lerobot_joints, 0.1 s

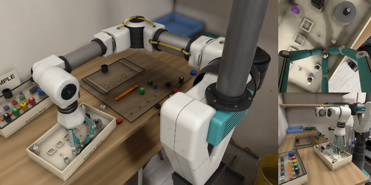R joints 91 2 -91 96 -97 95 82, 388 140 36, 8 -10 -99, -97 -22 -5, 18, tips 0 -15 199, 14 8 200, -14 9 199. Torso joints 317. Base. Camera -127 376 711, 54 -55 -64, -71 -70 0
{"j1.pos": 91.0, "j2.pos": 1.8, "j3.pos": -91.1, "j4.pos": 96.3, "j5.pos": -96.9, "j6.pos": 95.2, "j7.pos": 81.8, "grip.pos": 11, "thumb_x.pos": 0.0, "thumb_y.pos": -14.9, "thumb_z.pos": 199.4, "index_x.pos": 13.6, "index_y.pos": 8.0, "index_z.pos": 199.8, "middle_x.pos": -13.6, "middle_y.pos": 8.7, "middle_z.pos": 199.2, "t1.pos": 317.1, "forward.pos": 0.0, "left.pos": 0.0, "turn_left.pos": 0.0}

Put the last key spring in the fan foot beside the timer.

{"j1.pos": 91.0, "j2.pos": 1.8, "j3.pos": -91.1, "j4.pos": 96.3, "j5.pos": -96.9, "j6.pos": 95.2, "j7.pos": 81.8, "grip.pos": 16, "thumb_x.pos": 0.0, "thumb_y.pos": -20.3, "thumb_z.pos": 199.5, "index_x.pos": 17.4, "index_y.pos": 10.4, "index_z.pos": 199.7, "middle_x.pos": -17.5, "middle_y.pos": 10.8, "middle_z.pos": 199.2, "t1.pos": 317.1, "forward.pos": 0.0, "left.pos": 0.1, "turn_left.pos": 0.0}
